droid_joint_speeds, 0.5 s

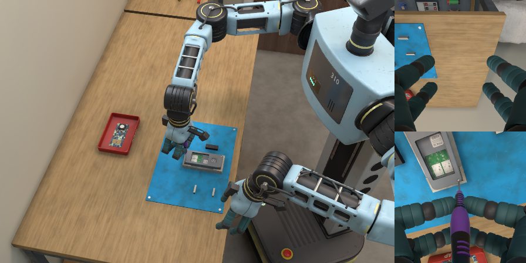R joints 88 21 -92 81 -92 86 -163, 517 -60 76, 2 0 -100, 73 69 1, 3, tips 18 -10 107, 19 9 107, -19 5 109, -19 -5 109. L joints 122 67 -114 118 96 -70 -69, 478 233 178, 31 -17 -94, 49 87 0, 58, tips 19 37 131, 19 -36 131, -19 -37 131, -19 36 131. Torso joints 658. Base. Camera 707 680 1135, -19 -59 -79, -95 31 0

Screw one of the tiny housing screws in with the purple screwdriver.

[0.00, 0.03, -0.01, 0.05, 0.00, 0.02, 0.59, 1.00, 0.000, 0.000, 0.000, 0.000, 0.000, 0.000, 0.000, 0.000, 0.000, 0.000, 0.000, 0.000, 0.00, 0.00, 0.00, 0.00, 0.00, 0.00, 0.00, 0.48, 0.000, 0.000, 0.000, 0.000, 0.000, 0.000, 0.000, 0.000, 0.000, 0.000, 0.000, 0.000, 0.002, 0.000, 0.000, 0.000]
